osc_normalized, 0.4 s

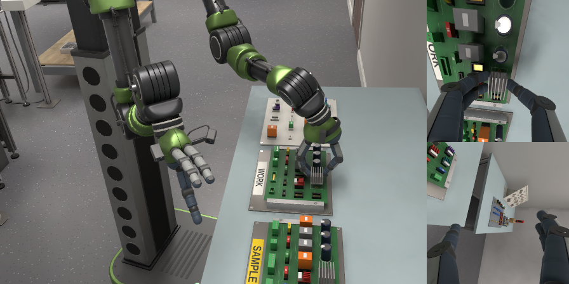R 460 -582 257, 67 -62 -41, 30 -28 91, 126, tips 0 -75 146, 12 74 147, -12 74 147. L 586 -172 57, -4 -8 -100, 97 22 -6, 26, tips 0 21 145, 12 -21 147, -12 -22 147. Base. Camera 775 -1138 787, -37 75 -54, 91 40 -8

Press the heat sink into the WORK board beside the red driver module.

[0.000, 0.000, 0.000, 0.000, 0.000, 0.000, -1.00, 0.000, 0.000, 0.000, 0.000, 0.000, 0.000, 0.000, 0.000, 0.000, 0.006, 0.005, -0.055, -0.007, 0.020, 0.013, 0.85, 0.000, -0.084, -0.044, 0.000, 0.072, -0.028, 0.000, 0.074, -0.032, 0.000, 0.000, 0.000]
